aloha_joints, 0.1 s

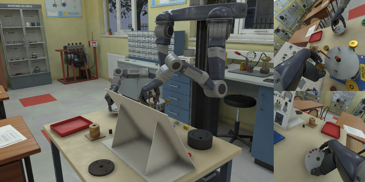R joints -7 10 35 84 34 -76 -35, 473 -225 866, -7 38 -92, 98 18 0, 54, tips 15 1 125, 16 93 126, 7 45 63, -10 43 56, -22 41 51. L joints 29 19 -37 104 32 -87 -30, 463 109 983, 0 0 -100, -69 73 0, 28, tips 19 -25 124, 23 -68 125, 5 -68 125, -10 -42 57, -22 -41 51. Torso joints 699. Base. Camera 1138 953 1360, -55 -79 -28, -81 58 -3
[0.503, 0.328, -0.639, 1.812, 0.563, -1.515, -0.520, 0.29, 0.019, -0.025, 0.124, 0.023, -0.068, 0.125, 0.005, -0.068, 0.125, -0.010, -0.042, 0.057, -0.022, -0.041, 0.051, -0.119, 0.172, 0.616, 1.468, 0.592, -1.318, -0.614, 0.56, 0.015, 0.001, 0.125, 0.016, 0.093, 0.126, 0.007, 0.045, 0.063, -0.010, 0.043, 0.056, -0.022, 0.041, 0.051, 0.699, 0.000, 0.000, 0.000]

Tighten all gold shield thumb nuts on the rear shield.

[0.443, 0.247, -0.645, 1.898, 0.300, -1.458, -0.193, 0.33, 0.015, -0.023, 0.124, 0.023, -0.070, 0.125, 0.006, -0.070, 0.125, -0.010, -0.041, 0.061, -0.022, -0.040, 0.055, -0.119, 0.172, 0.616, 1.470, 0.593, -1.319, -0.614, 0.40, 0.016, 0.028, 0.124, 0.017, 0.065, 0.125, 0.007, 0.045, 0.063, -0.011, 0.043, 0.057, -0.021, 0.041, 0.051, 0.699, 0.000, 0.000, 0.000]
